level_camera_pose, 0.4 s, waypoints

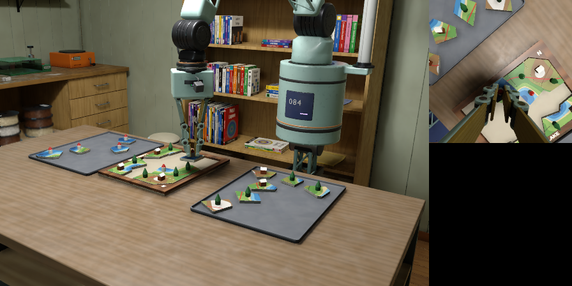R -60 405 1256, 1 100 -1, -99 1 -17, 12. Camera 1298, 1 29 96, 100 -2 0
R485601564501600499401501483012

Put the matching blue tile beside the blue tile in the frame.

R470607574500600500401500487000
